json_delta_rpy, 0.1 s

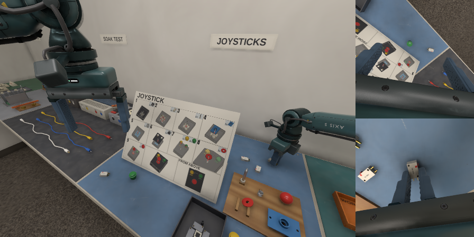R 530 -405 21, -1 0 -100, 51 -86 0, 16. L 379 175 299, 0 0 -100, 0 100 0, 110. Base. Camera 120 0 472, 86 0 -51, 0 -100 0

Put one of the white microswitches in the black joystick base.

{"right": {"position": {"x": -11.7, "y": 6.3, "z": 12.0}, "rotation": {"roll": 0.5, "pitch": 0.1, "yaw": 5.8}, "grip": 0.11}}
